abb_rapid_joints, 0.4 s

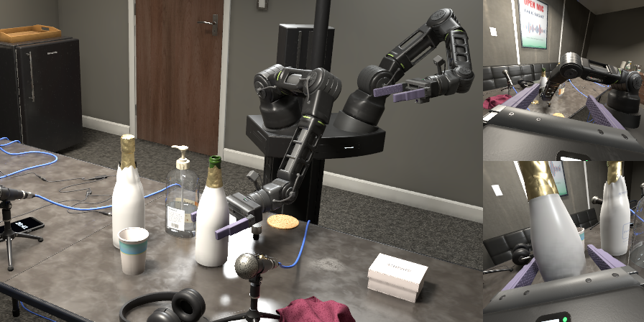R joints -17 79 -51 94 -99 48 -8, 577 -540 109, 33 -93 -17, -94 -33 0, 110. L joints -88 -25 -92 127 40 63 58, 386 58 405, 1 -99 -17, -99 1 -11, 110. Torso joints 563. Camera 1956 -882 811, -90 28 -34, 28 96 5
T_ROB_R: MoveAbsJ [-17.4,78.6,-50.7,94.2,-98.9,48.4,-8.5], vmax, fine, tool0;
T_ROB_R: g_MoveTo 110.0;
T_ROB_L: MoveAbsJ [-88.0,-25.5,-92.5,127.3,39.8,62.6,57.6], vmax, fine, tool0;
T_ROB_L: g_MoveTo 110.0;
Set_torso [563.4];

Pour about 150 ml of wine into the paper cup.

T_ROB_R: MoveAbsJ [-16.8,78.8,-50.9,93.6,-99.3,48.0,-8.4], vmax, fine, tool0;
T_ROB_L: MoveAbsJ [-88.1,-25.5,-92.6,127.2,39.8,62.6,57.6], vmax, fine, tool0;
